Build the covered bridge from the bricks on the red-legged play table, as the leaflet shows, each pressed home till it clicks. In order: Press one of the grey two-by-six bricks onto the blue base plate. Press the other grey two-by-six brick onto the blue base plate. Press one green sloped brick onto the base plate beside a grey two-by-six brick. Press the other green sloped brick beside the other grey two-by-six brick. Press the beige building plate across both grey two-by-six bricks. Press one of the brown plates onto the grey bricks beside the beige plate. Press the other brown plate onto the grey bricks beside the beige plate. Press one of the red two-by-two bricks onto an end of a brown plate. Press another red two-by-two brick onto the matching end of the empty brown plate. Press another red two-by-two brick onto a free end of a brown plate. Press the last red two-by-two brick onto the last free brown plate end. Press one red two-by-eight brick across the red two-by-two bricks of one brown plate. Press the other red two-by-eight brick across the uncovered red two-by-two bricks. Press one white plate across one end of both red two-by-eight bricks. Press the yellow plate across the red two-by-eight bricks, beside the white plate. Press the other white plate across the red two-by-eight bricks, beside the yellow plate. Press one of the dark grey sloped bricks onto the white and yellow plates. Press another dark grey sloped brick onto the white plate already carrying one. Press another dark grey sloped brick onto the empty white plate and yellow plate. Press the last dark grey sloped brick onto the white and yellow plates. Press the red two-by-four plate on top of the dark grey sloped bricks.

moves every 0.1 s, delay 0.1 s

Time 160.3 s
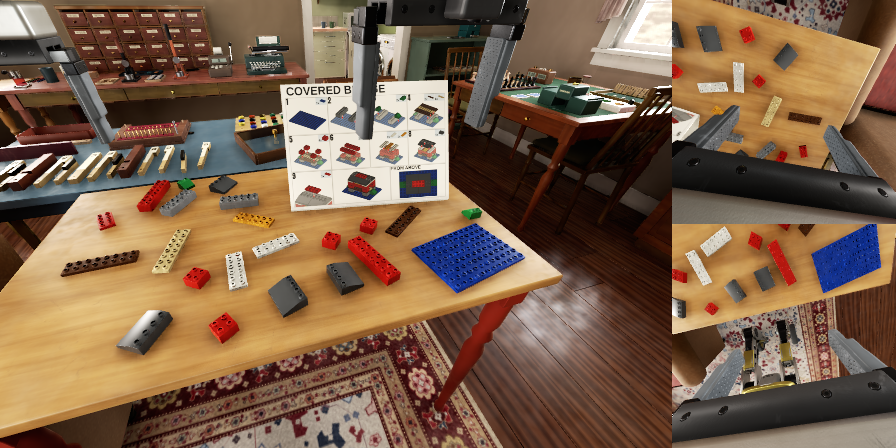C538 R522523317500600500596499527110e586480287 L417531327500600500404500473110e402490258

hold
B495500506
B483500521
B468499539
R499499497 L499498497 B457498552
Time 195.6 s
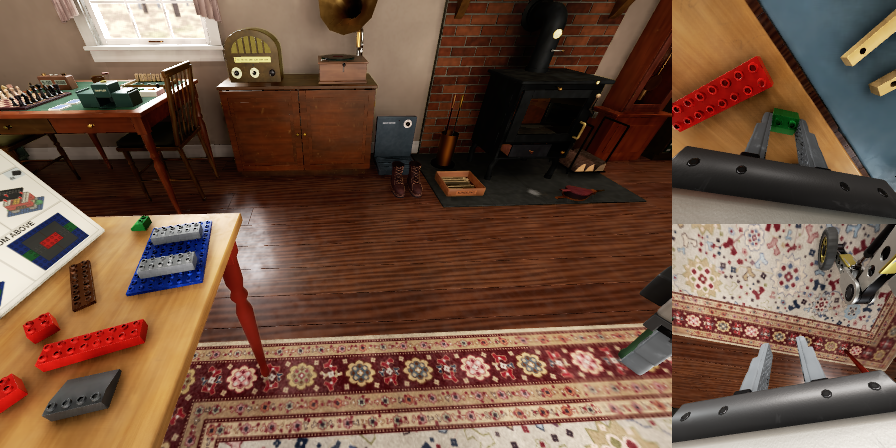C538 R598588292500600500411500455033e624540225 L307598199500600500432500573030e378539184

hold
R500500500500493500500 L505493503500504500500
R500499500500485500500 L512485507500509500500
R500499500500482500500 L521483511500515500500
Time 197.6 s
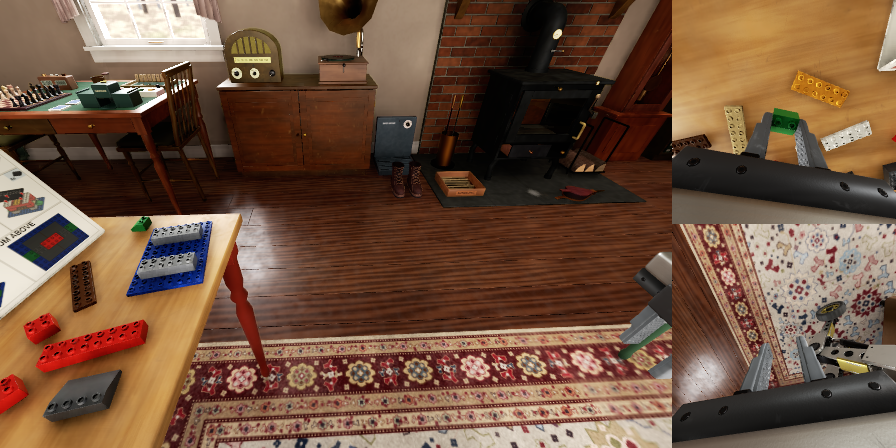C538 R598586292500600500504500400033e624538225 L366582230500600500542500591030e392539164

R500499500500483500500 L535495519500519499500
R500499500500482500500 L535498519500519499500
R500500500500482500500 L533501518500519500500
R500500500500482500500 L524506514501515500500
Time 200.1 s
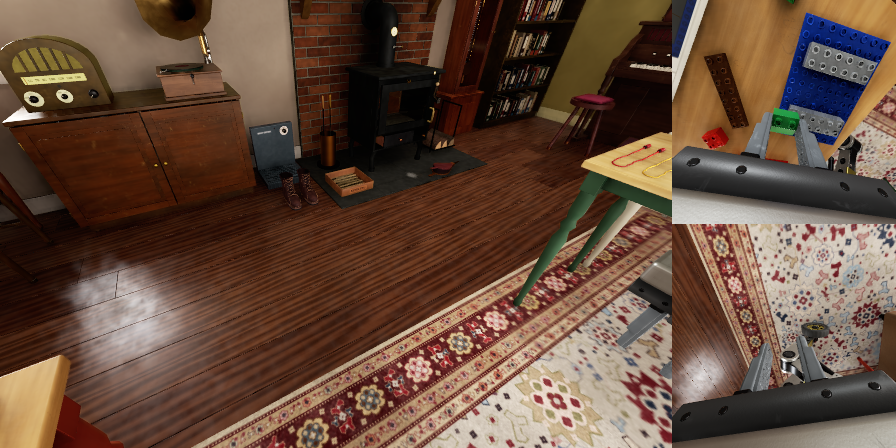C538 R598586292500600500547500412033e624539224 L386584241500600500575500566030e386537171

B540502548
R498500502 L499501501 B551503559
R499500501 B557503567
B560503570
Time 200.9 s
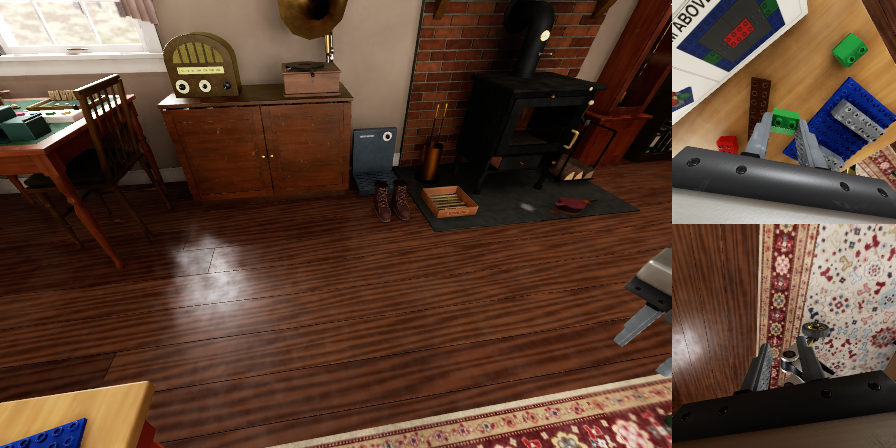C538 R597586292500600500547500412033e625539220 L386584241500600500575500566030e386537169

R501500499 B524501529
R501500498 L500499500 B510500513
R501499497
L501499500
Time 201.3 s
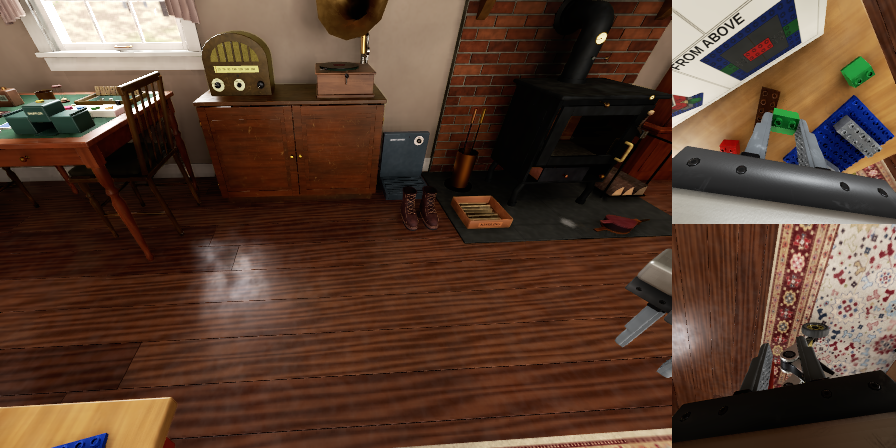C538 R598586292500600500547500412033e624539225 L386584241500600500575500566030e386537170

hold
hold
hold
hold
B500500504
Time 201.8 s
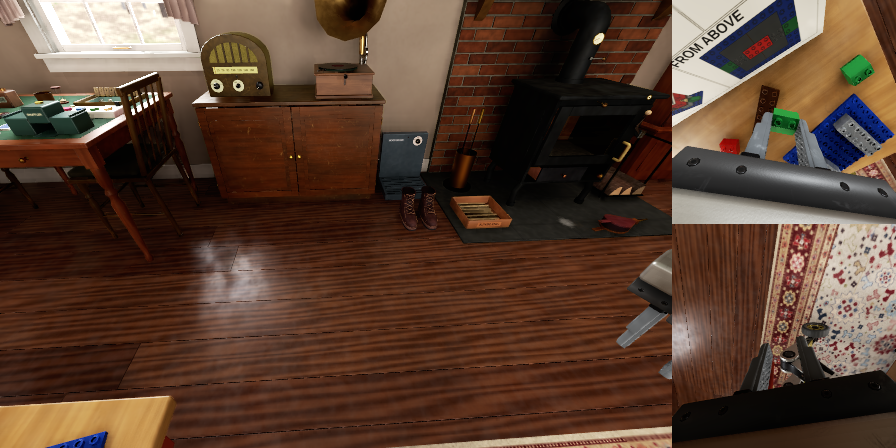C538 R597586292500600500547500412033e624539225 L386584241500600500575500566030e386537170

B500500512
B500500521
B500500530
L500500499 B501500539
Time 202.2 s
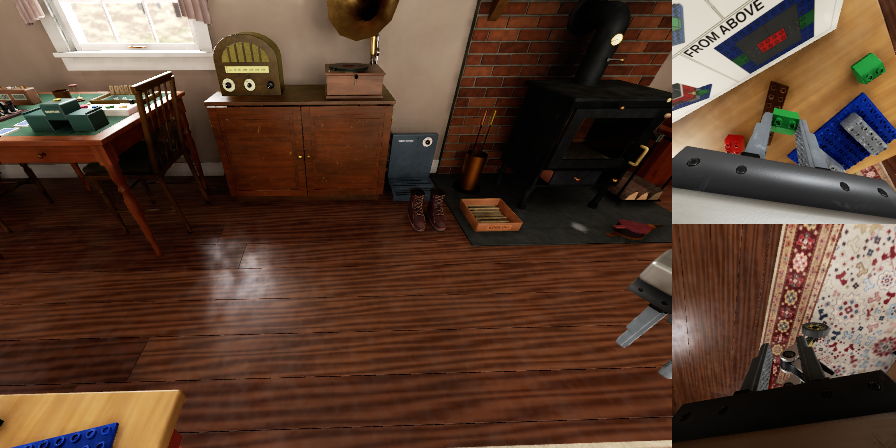C538 R597586292500600500547500412033e624539225 L386584241500600500575500566030e386537170

B501500547
R499500501 B501500554
B500500561
B501500568
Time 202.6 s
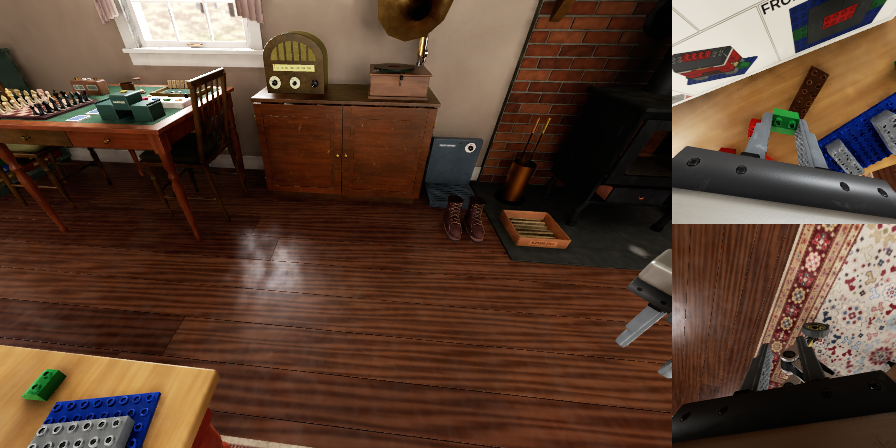C538 R597586292500600500547500412033e624539225 L386584241500600500575500566030e386537169

R500500500 L500500499 B501500573
B501500576
B501500579
R500500500 B501500582
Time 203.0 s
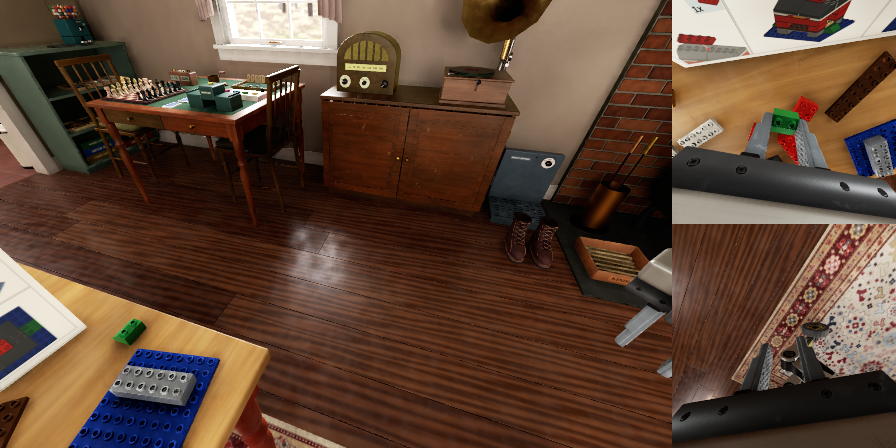C538 R597586292500600500547500412033e624539222 L386584241500600500575500566030e385537173

B501500583
B501500583
B501500582
B501500580
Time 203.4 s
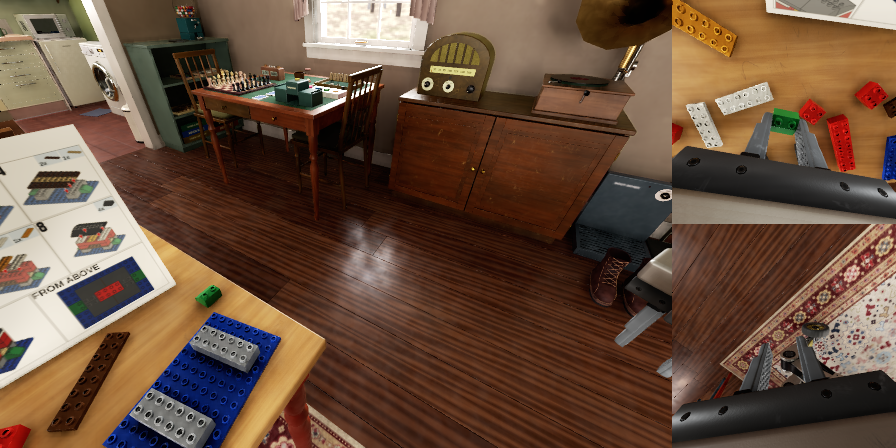C538 R597586292500600500547500412033e624539222 L386584241500600500575500566030e385537173

B501500577
B501500573
B501501568
B501501562
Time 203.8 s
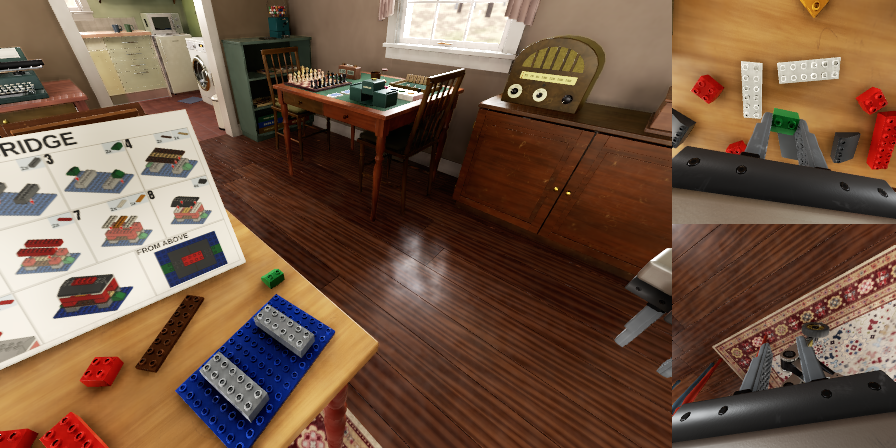C538 R597586292500600500547500412033e624539222 L386584241500600500575500566030e386537172

B501500555
B500500548
L500500501 B500500540
R500500499 B500500531
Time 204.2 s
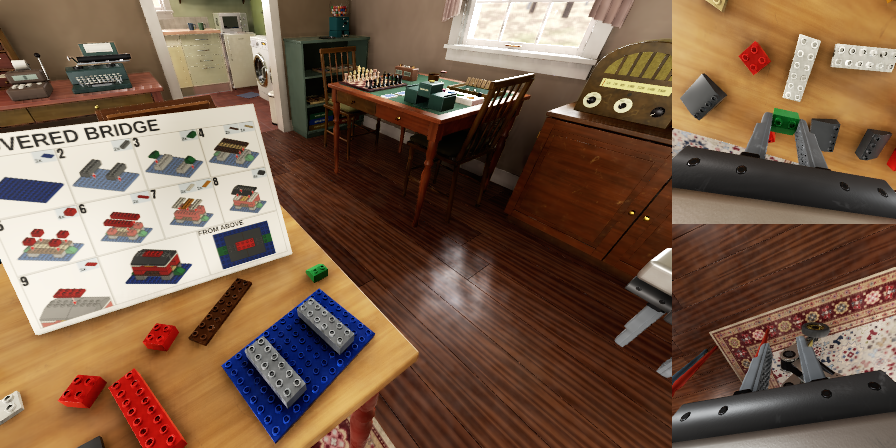C538 R597586292500600500547500412033e624539226 L386584241500600500575500566030e387537169

B500500522
R501500499 B500500513
L500500501
hold
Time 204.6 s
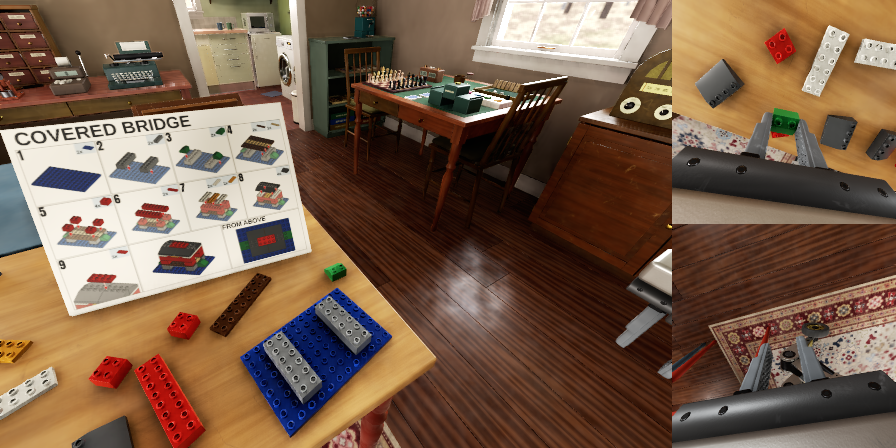C538 R597586292500600500547500412033e624539225 L386584241500600500575500566030e386537170

hold
hold
R490500505500495500513 L508500508500505500500
R479500510500490500500 L517500517500510500500
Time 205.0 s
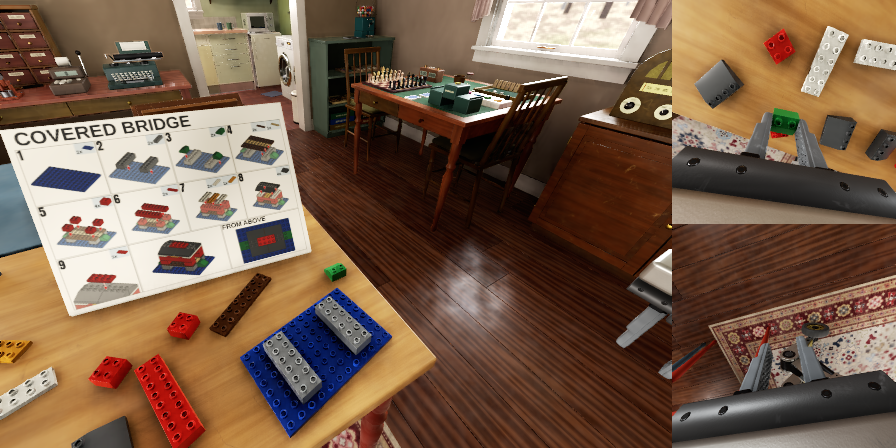C538 R596586292500600500550500413041e625538227 L388584243500600500576500564030e385537171

R468501516500485500500 L526500526500515500500
R461501520500482500500 L532500531500518500500
R457500521500480500500 L535500533500520500500
R457500521500480501500 L535500534500520499500
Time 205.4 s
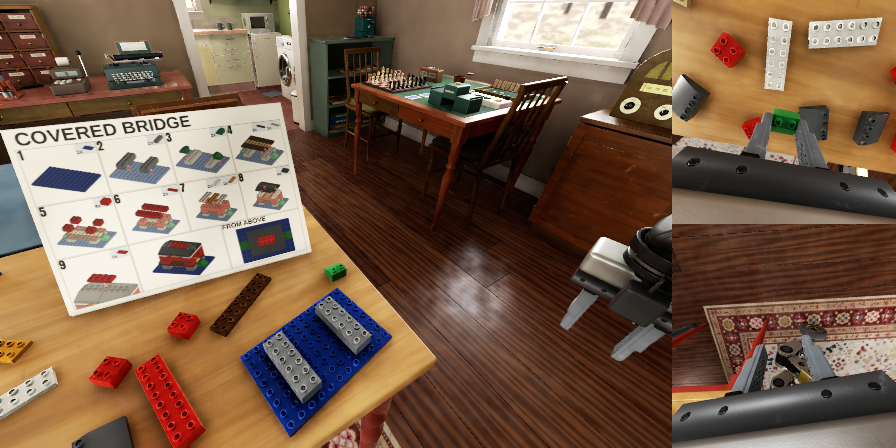C538 R583586299501600500567499426046e627536239 L398584253500600499589501547030e379534182

R458500520500480501500 L535500533501520499500
R458500521500480500500 L535500533501519499500
R458500521500480500500 L536500532500519500500
R458500521500480501500 L538500530500520500500e499490561
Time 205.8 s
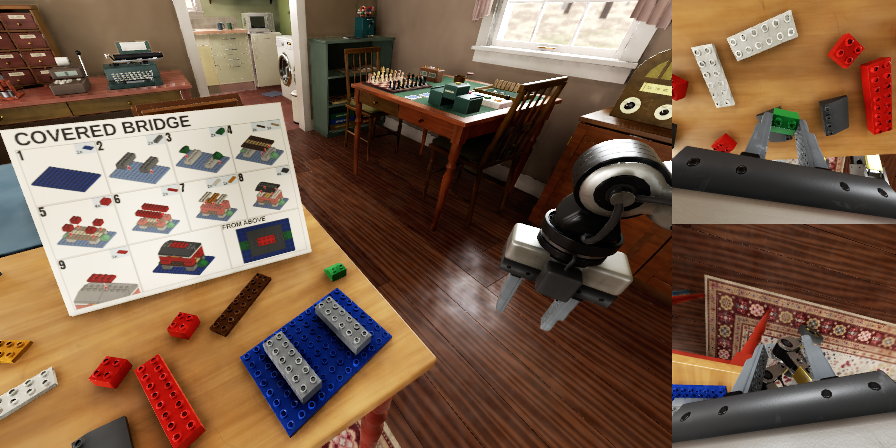C538 R565586308501600500586499449046e625533264 L414584267500600500598500519030e372531205

R458500521500481501500 L540500527501520500500
R458500521500481501500e472492547 L541500524501520499500
R458500521500480500500e470490544 L543501521500520499500
R458500521501480500500 L545501518500520499500
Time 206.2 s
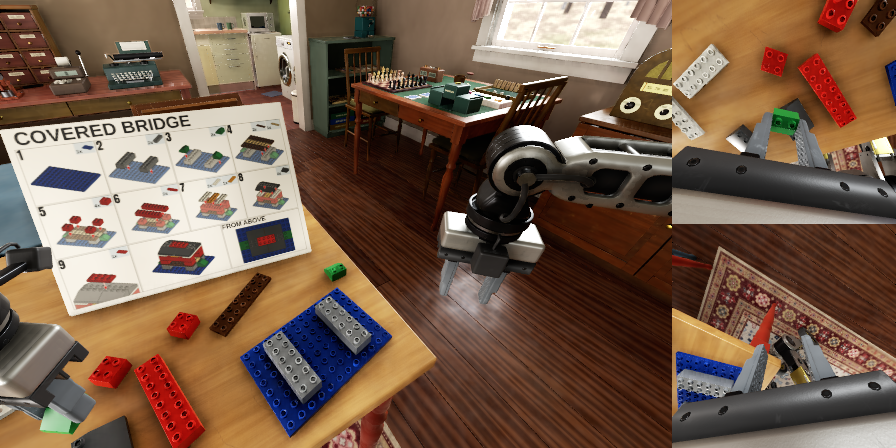C538 R547586317500600499597499475046e615530286 L431584278500600500599500489030e373528231

R458501521501480501500 L546502514500520500500
R458500521500480501500 L547502512500520500500
R458500521500480501500 L547502511501520499500
R458500521500480500500 L547502510501520499500
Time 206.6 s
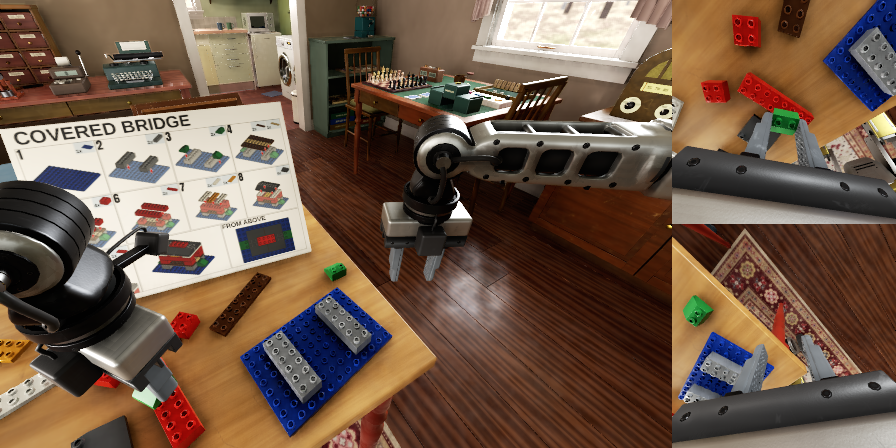C538 R529586326500600499600500505046e599528303 L451584284500600499592500460030e383526254

R458501520501480500500 L547503509500520500500e536497541
R458502520501481501500 L546505510500520500500
R459504520500481501500 L543511509500519499500
R462507519500482501500 L537518507500517499500
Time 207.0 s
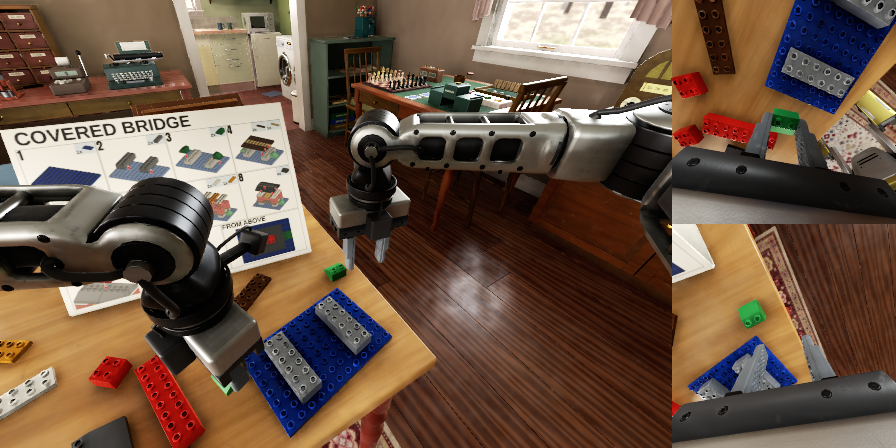C538 R511587335500600500594500534046e582528313 L471586288500600500576500435030e398526272

R472511514501485500500 L521520505501511499500
R484512508501490500500 L507518502
R494508503500495500500 L500511500500501500500
R499503501
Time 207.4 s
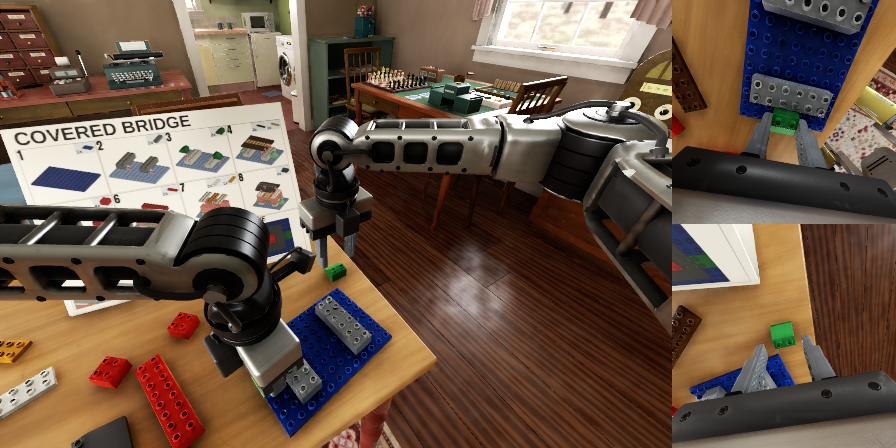C538 R500591340501600500586500552046e569530318 L479594290500600500567500425030e407531279

hold
hold
R500505500501500501500 L501501501
R500511500 L502503503
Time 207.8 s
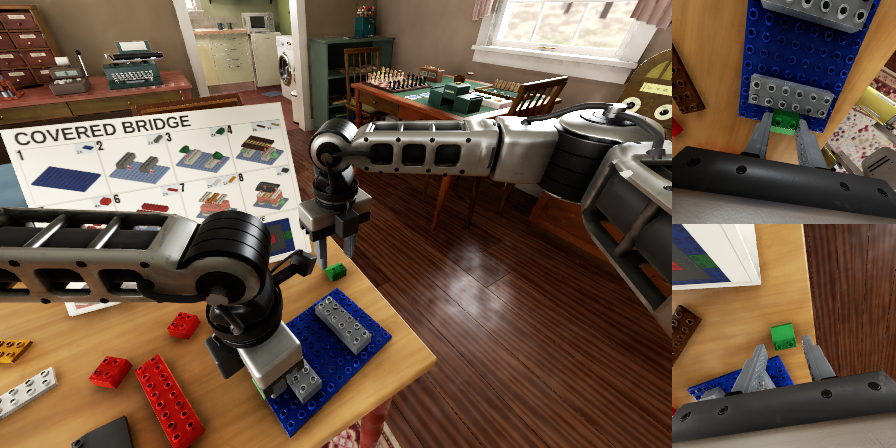C538 R500592340500600500585500552046e568530318 L479594290500600500566500425030e408531279

R501515499500500500500 L502504502
R500514500 L501504501
R500510500 L500504500
R500506500 L500503500
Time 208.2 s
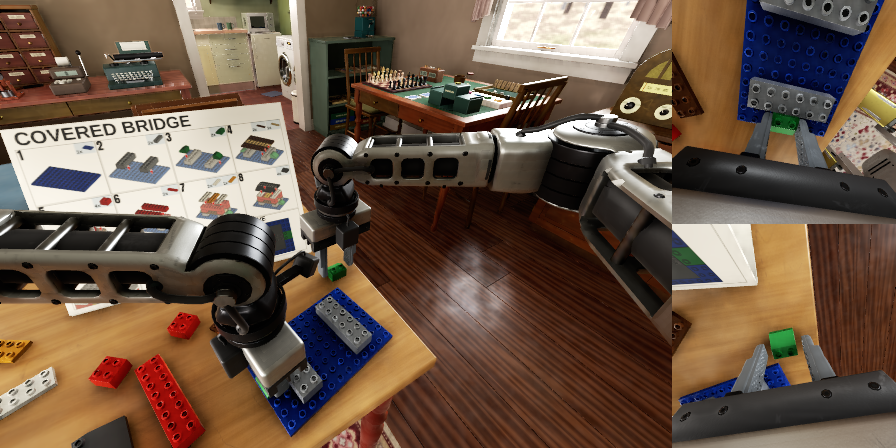C538 R501598340500600500585500552046e569533318 L479596290500600500566500425030e408532279

R500503500
L500503499
hold
hold
R500500500500500500460 L499502498
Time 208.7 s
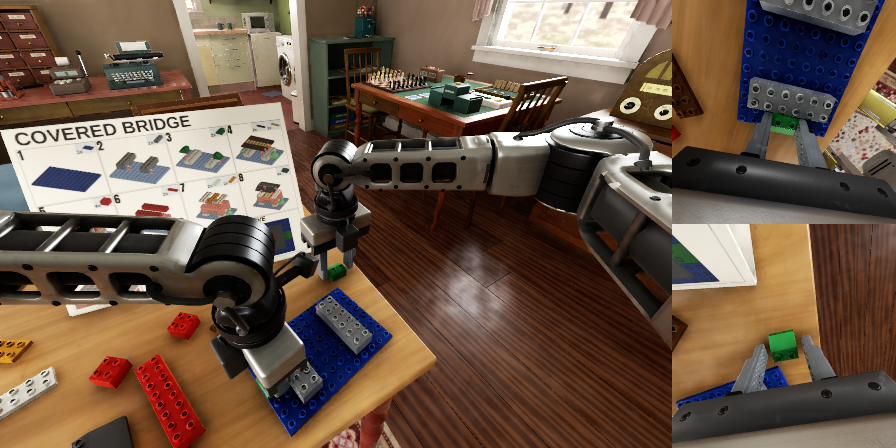C538 R500599340500600500585500552046e568534318 L479596290500600500566500425030e408532279

R500500500500500500460 L499501498
R500500500500500500469 L500501498
L502501498
L502501500
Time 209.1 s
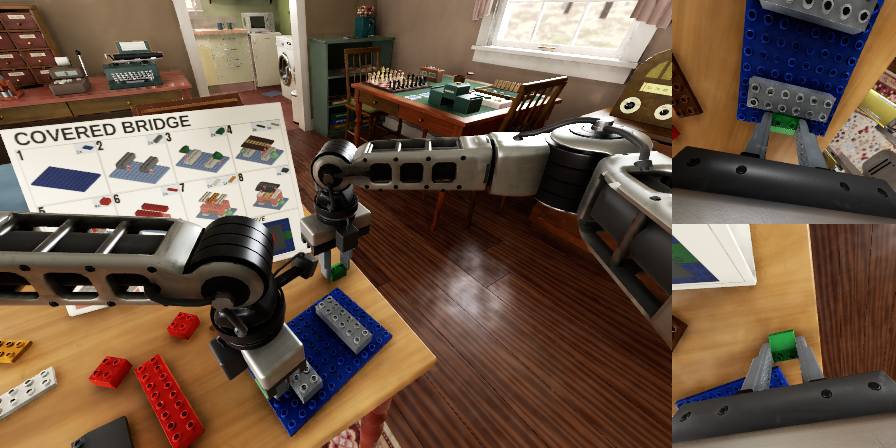C538 R500599340500600500585500552031e568534318 L479596290500600500566500425030e408532279

L501500502
L499500502
L497500501
L497500499
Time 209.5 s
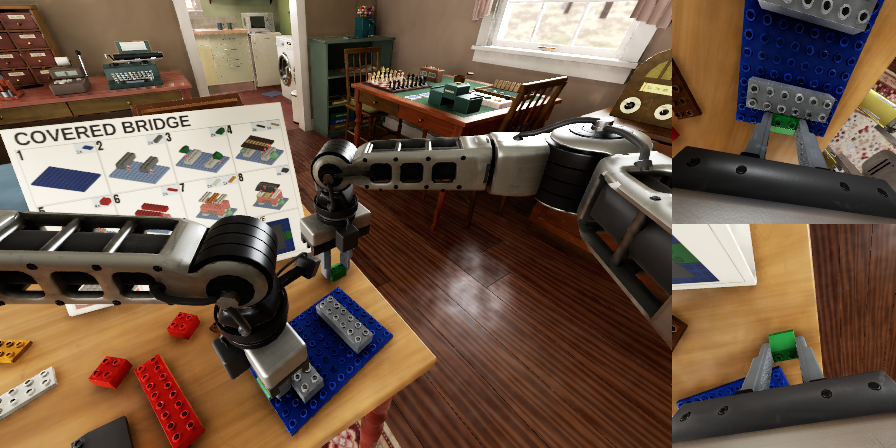C538 R500599340500600500585500552031e568534318 L479596290500600500566500425030e408532279

L499500498
L501504499
L501507500
L501508500
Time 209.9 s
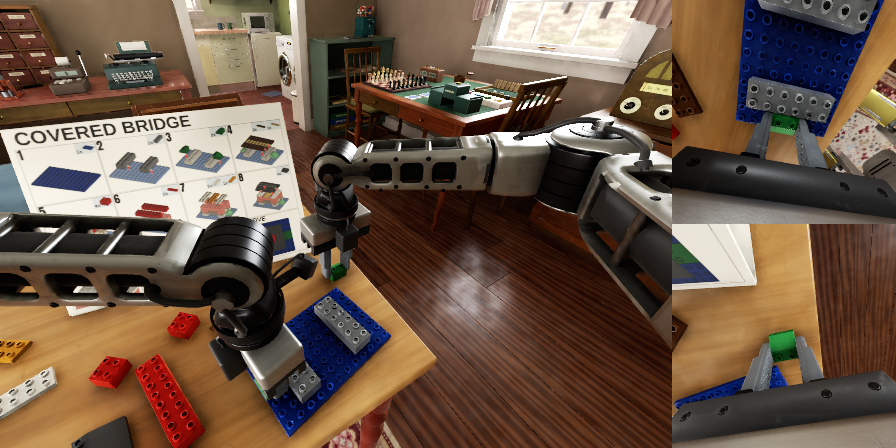C538 R500599340500600500585500552031e568534318 L479597290500600500566500425030e408533279

L501509500
L501508500
L501507500
L501504500
L501502500
L501501500
hold
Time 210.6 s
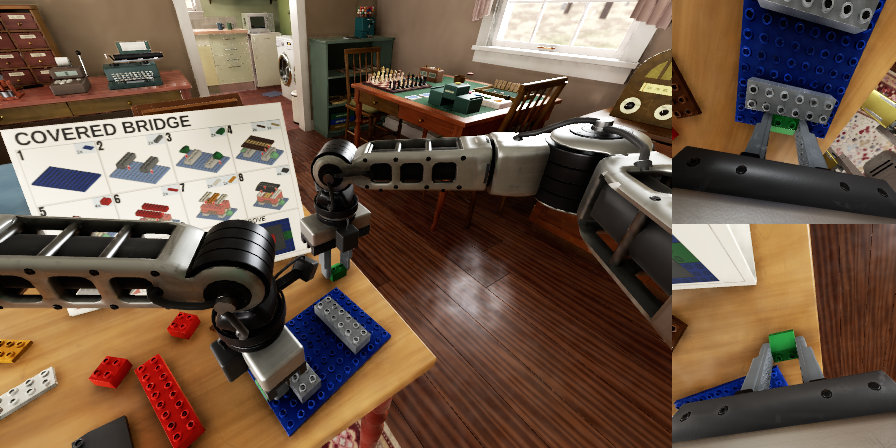C538 R500599340500600500585500552031e568534318 L479597290500600500566500425030e408533279

hold
L501500500500500500510
L501498500500500500508
L500495500
L498491499500499500500
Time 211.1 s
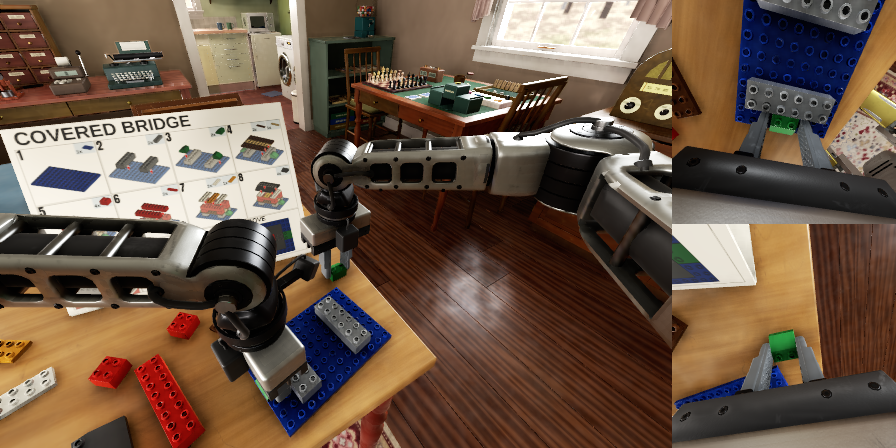C538 R500599340500600500585500552031e568534318 L479597290500600500566500425038e408533279

L489484496500496500500
L476478491500493500500
L462482485500490500500
R500499500500501500500 L452491481500488500500e456493462
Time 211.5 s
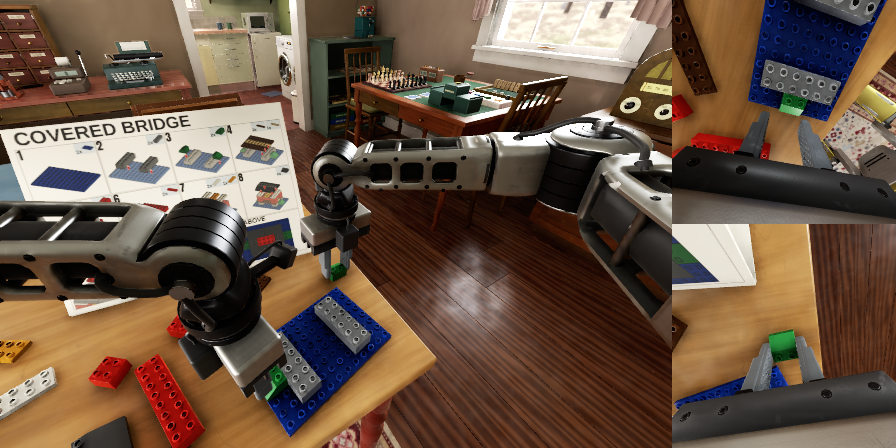C538 R500599340500600500585500552031e568534318 L472589287500600500572500430038e403529276

R501495499500506500500 L447497479500487500500e455495453
R501490497500512500500e503493500 L447499479499487500500
R502488494500516500500e504492499 L447500479499487500500
R503489492500518500500e504493499 L446501479500487500500
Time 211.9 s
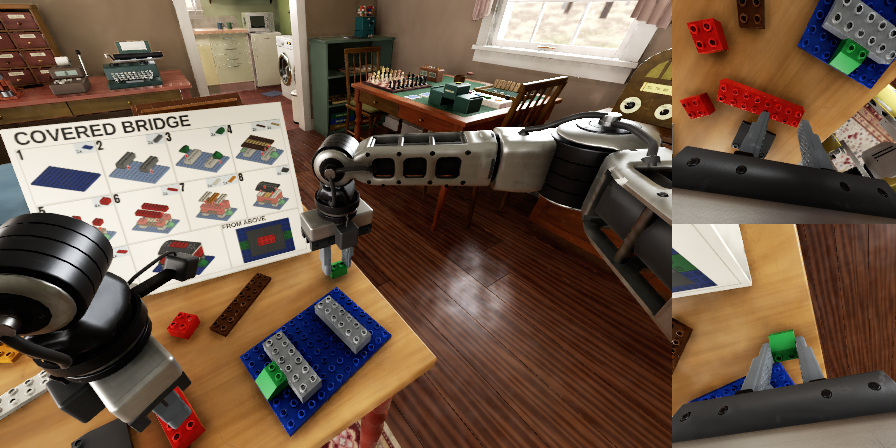C538 R501595339500600500592500539031e570532317 L447588278501600500585500447038e380528250

R504492490500519499500e507495498 L446501479500487500500
R504492489500519499500e507494498 L446500480499487501500
R504493488499519500500 L446500482499487501500
R504494487499519500500 L445500484500487501500
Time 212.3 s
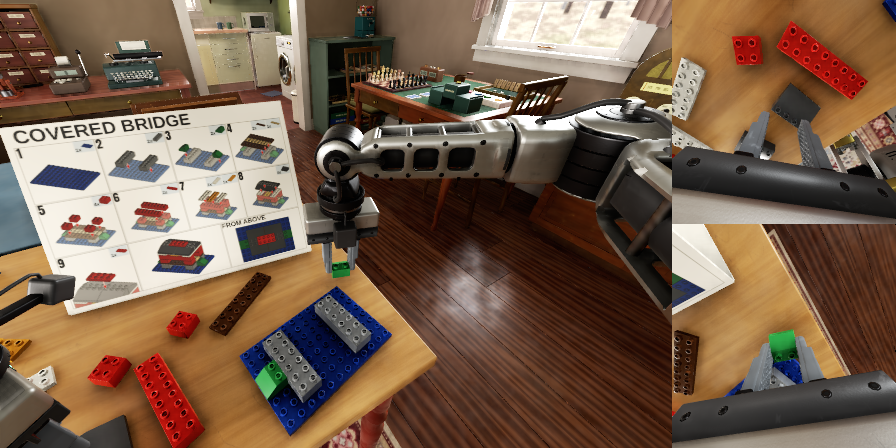C538 R503591334500600500599500511031e572529317 L424587269501600500593499464038e371530220

R505495487500519500500 L444501487500487501500
R505495487500520500500 L443501491500487500500
R504496488500520500500 L443501495500487500500
R504496488499519500500 L443501499500487501500
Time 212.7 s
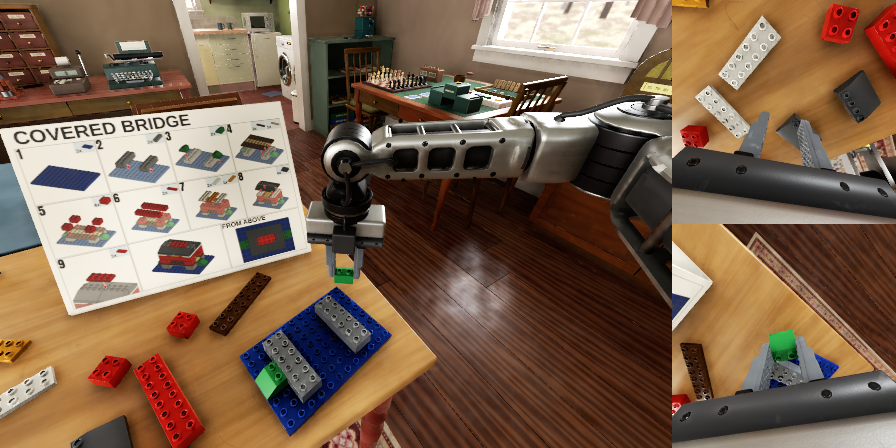C538 R505589329500600500598500482031e575528316 L400588265501600500599499483038e373532198

R505496487499519500500 L443502501499487501500
R505497486500519500500 L443502503499486501500
R504497487500519499500 L442501503500487501500
R504498487500519499500 L442501503500487500500
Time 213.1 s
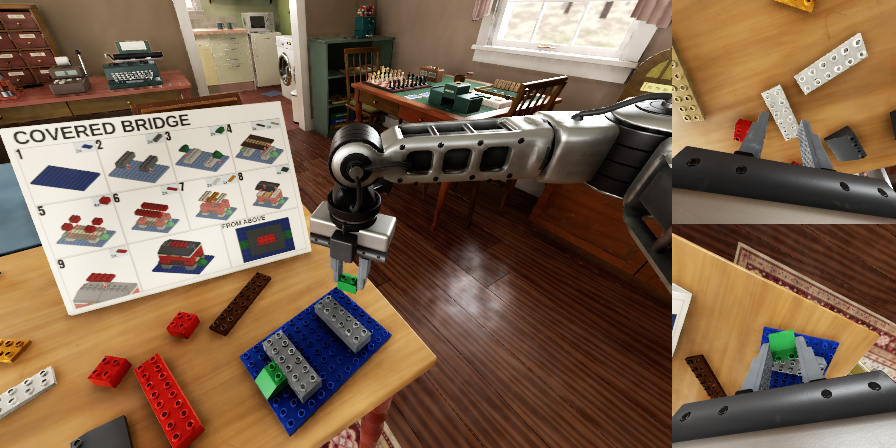C538 R507588323500600500590500455031e578527315 L375588266500600500600500503038e374533194

R504500487500519500500 L443502503500487500500
R505503487500519500500 L444503504500487501500
R504507489499519500500 L447505504500488501500
R503512492499517500500 L452508504501489501500
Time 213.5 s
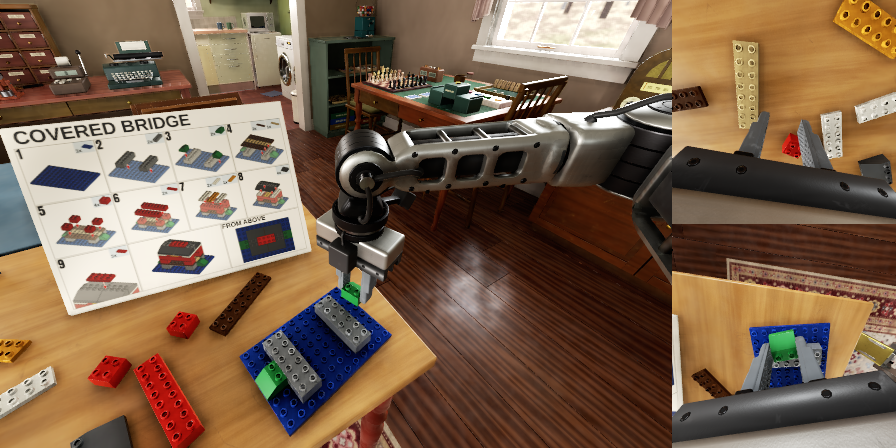C538 R508589318500600500574500432031e580528314 L351590267501600499598499522038e373532199

R501515496500511500500 L466512504501491501500
R500515499 L481513503500494501500
R500510500 L493508502
L498503501
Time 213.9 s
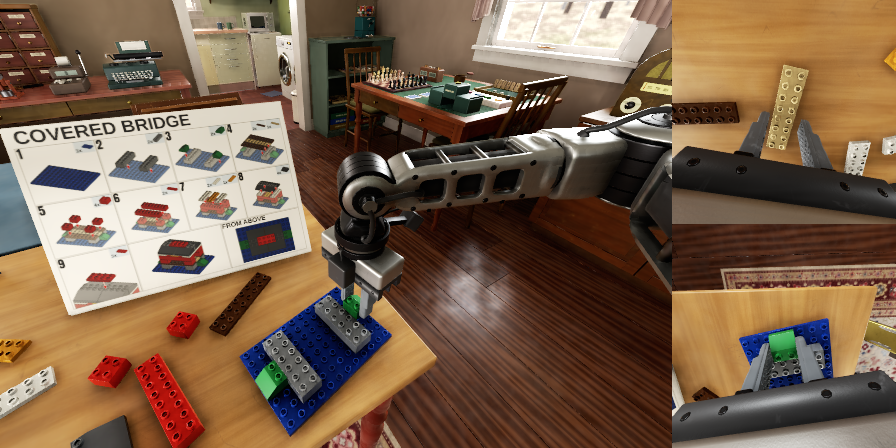C538 R509594317500600500566500425031e580530314 L341594268501600500595499531038e372533203

hold
hold
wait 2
R499501499 L501505501
R498503498 L502510501
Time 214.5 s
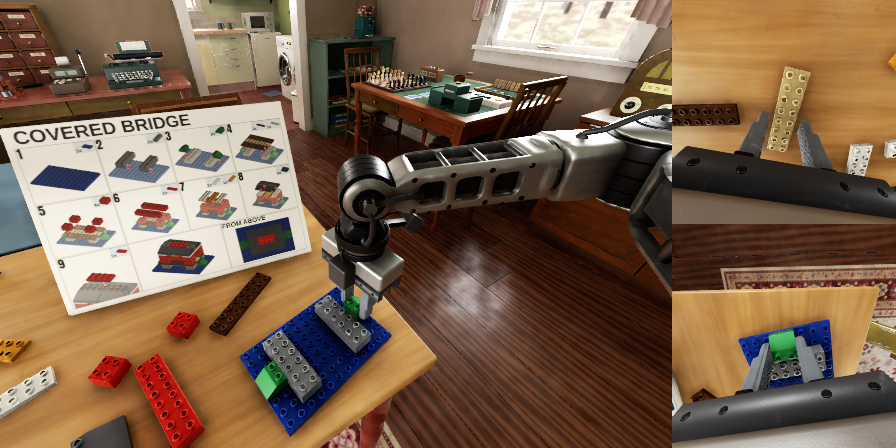C538 R509594317500600500567500425031e580530314 L341594268500600500595500531038e372533203

R498504498 L502511501
R499504499 L501508501
L500505500
hold
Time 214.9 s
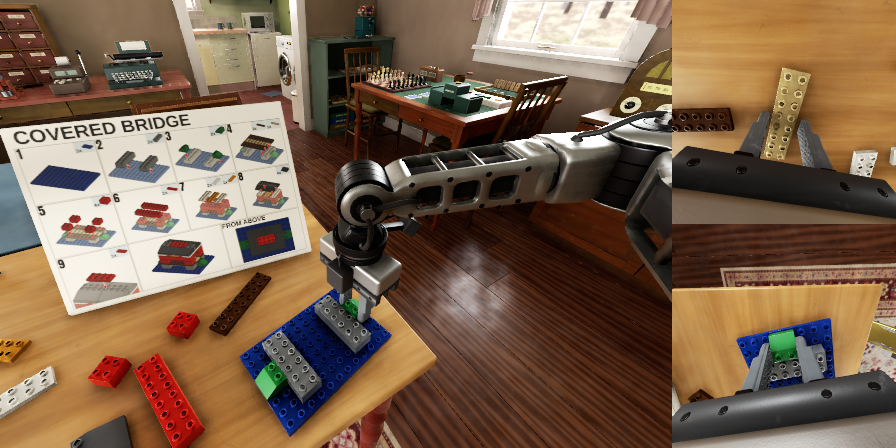C538 R508596316500600500567500425031e579531314 L342599268500600500595500531038e372533204

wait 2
L500499501
R500501499
R501501499 L500499500
R502501499
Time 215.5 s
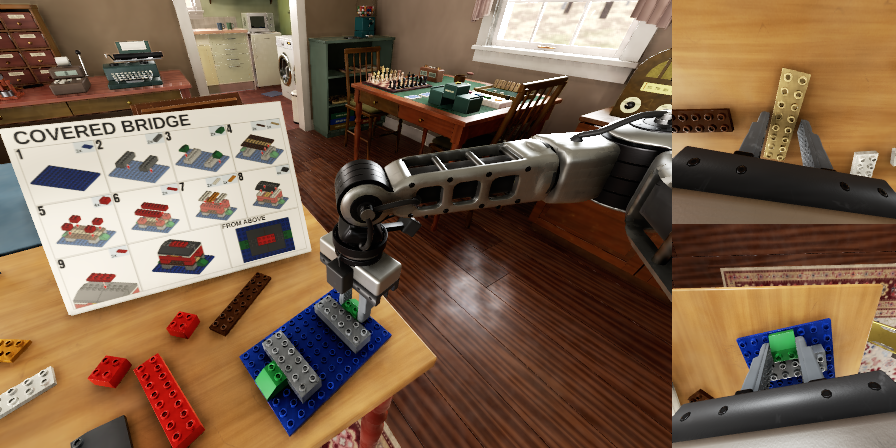C538 R508596316500600500567500425031e580531314 L342599268500600500595500531038e372533204

R503501501
R501500503
R499500502
R497500501
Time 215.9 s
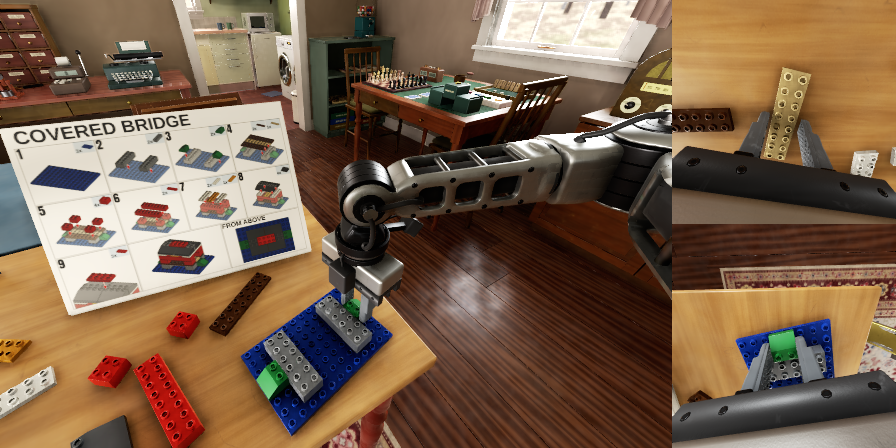C538 R509596317500600500567500426031e580531314 L342598268500600500595500531038e372533204

R498500499
R499501498
R501504498
R501507499
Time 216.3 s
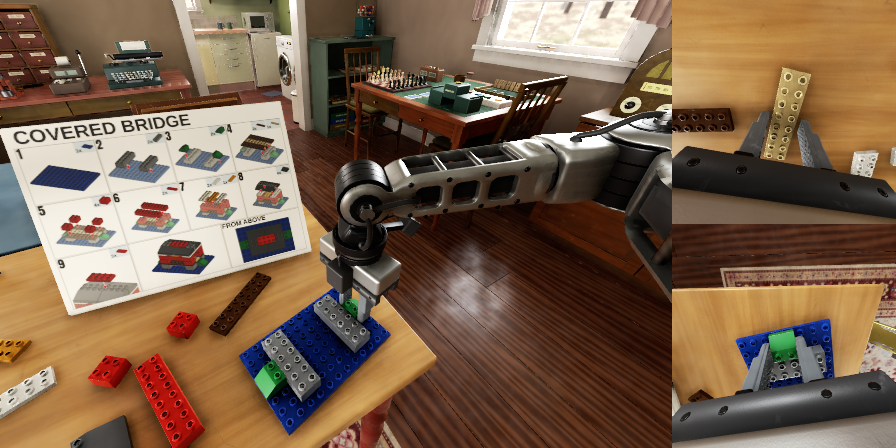C538 R508596316500600500567500425031e579531314 L342598268500600500595500531038e372533204

R501509500
R501510500
hold
hold
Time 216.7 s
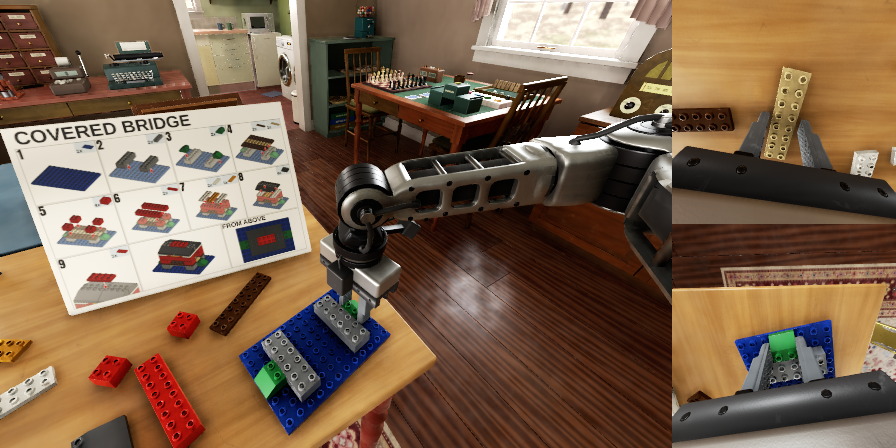C538 R508597317500600500567501425031e580532315 L342599268500600500595500531038e372533204

R501505500
R501502500 L500500501
R501501500
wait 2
L500500500500500500462
